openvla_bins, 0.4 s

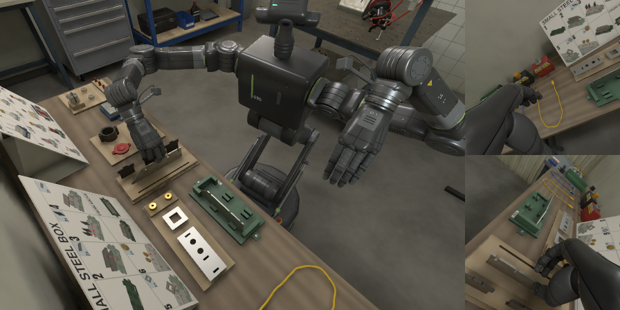R -253 1 869, -4 66 75, 67 57 -47, 14, tips 15 32 124, 24 61 125, 7 61 125, -10 41 66, -22 39 59. L 243 12 592, -4 66 75, 60 -58 55, 96, tips 15 12 123, 21 -106 124, 4 -106 125, -13 -107 122, -28 -104 102. Base. Camera 1598, 4 -66 -75

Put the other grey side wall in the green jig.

127 142 143 128 128 128 38 128 128 128 128 128 128 128 128 128 128 128 128 128 128 128 128 128 128 128 128 128 255 128 128 128 128 128 128 128 128 128 128 128 128 128 128 128 128 128 128
